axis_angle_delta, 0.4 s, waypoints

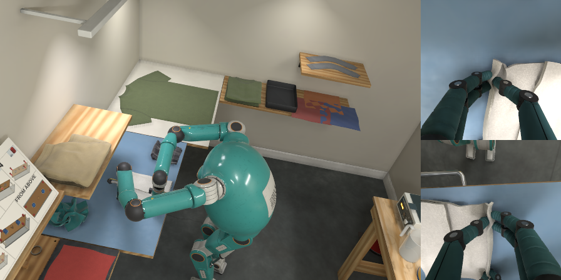R 335 201 819, 7 -5 -100, -20 98 -6, 2, tips 0 -11 146, 12 7 148, -12 8 148. L 517 225 819, 9 -5 -99, 18 -98 7, 0, tips 0 12 146, 12 -6 147, -12 -6 147. Base. Camera -162 1332 2351, 18 -75 -64, -93 -33 13

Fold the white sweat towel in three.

right position: 0.1 -0.2 -0.3; rotation: -0.99 -0.14 0.08 0.3; gripper: 0.0; thumb: 0.0 1.8 -0.8; index: 0.0 -1.5 -0.6; middle: 0.0 -1.5 -0.6
left position: 0.0 0.0 -0.4; rotation: 0.31 0.80 0.52 0.1; gripper: 0.0; thumb: 0.0 -1.8 -0.9; index: 0.0 1.5 -0.7; middle: 0.0 1.3 -0.7
base: 0.0 0.0 0.0
